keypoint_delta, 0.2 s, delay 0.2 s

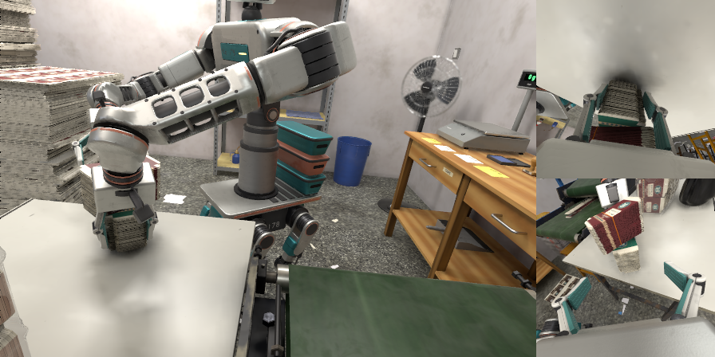R -382 305 764, 41 50 -76, -88 0 -48, 144. L -268 386 551, -19 93 32, -87 0 -50, 75. Camera 413, 3 38 92, 100 -9 0

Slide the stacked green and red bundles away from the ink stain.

R500500500500500500500500500 L535500432506500494480500498
